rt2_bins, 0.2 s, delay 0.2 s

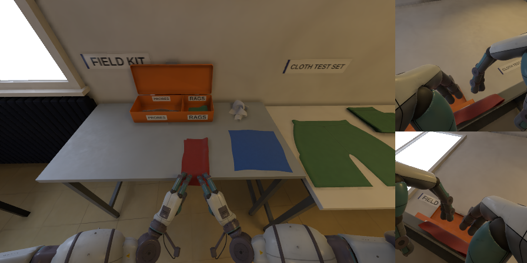R 474 -29 806, 81 40 -44, 39 20 90, 87, tips 21 4 153, 30 112 155, 6 112 154. L 476 54 810, 82 -38 -42, -39 16 -91, 87, tips 22 -4 153, 30 -112 155, 6 -112 155. Base. Head 0 45. Camera 195 0 1449, 71 0 -71, 0 -100 0

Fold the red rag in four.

0 132 128 128 130 127 128 72 128 128 128 128 128 128 128 128 128 132 128 128 126 126 128 72 128 128 128 128 129 128 128 128 128 128 128 128 128 128
